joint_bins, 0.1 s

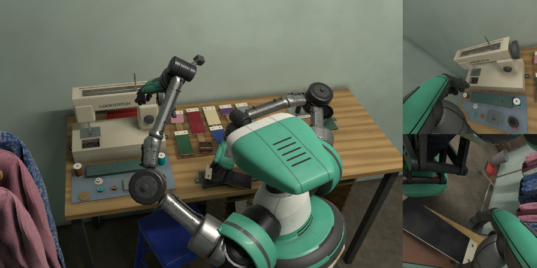R joints 130 67 -100 137 113 -64 -66, 389 -106 866, 44 -1 -90, -55 79 -27, 67, tips 15 6 125, 24 88 126, 6 88 125, -10 40 66, -22 39 60. L joints 129 15 -56 79 67 -115 54, 549 26 1156, 0 0 -100, -100 0 0, 96, tips 15 12 123, 21 -106 124, 4 -106 125, -13 -107 122, -28 -104 102. Torso joints 113. Base. Camera -183 771 1986, 45 -59 -67, -78 -63 4

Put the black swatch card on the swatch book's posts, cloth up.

127 128 127 128 125 129 128 179 128 128 128 128 128 128 128 128 128 128 128 128 128 128 128 128 128 128 128 128 128 128 255 128 128 128 128 128 128 128 128 128 128 128 128 128 128 128 128 128 128 128
